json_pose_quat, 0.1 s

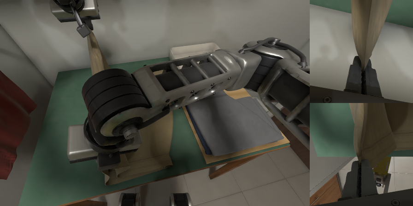R 207 120 954, -2 36 -93, 29 -89 -35, 3. L 612 228 1059, 63 13 -77, -20 98 0, 3. Base. Head 0 53. Camera 114 0 1274, 61 0 -79, 0 -100 0
{"right": {"position": [0.207, 0.120, 0.954], "rotation": [0.183, -0.972, -0.146, -0.019], "gripper": 0.003}, "left": {"position": [0.612, 0.228, 1.059], "rotation": [0.339, -0.097, 0.935, 0.034], "gripper": 0.003}, "base": [0.000, 0.000, 0.000], "head": [0.000, 0.918]}

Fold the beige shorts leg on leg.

{"right": {"position": [0.206, 0.123, 0.955], "rotation": [0.181, -0.972, -0.146, -0.021], "gripper": 0.000}, "left": {"position": [0.611, 0.231, 1.061], "rotation": [0.339, -0.100, 0.935, 0.035], "gripper": 0.002}, "head": [0.002, 0.916]}
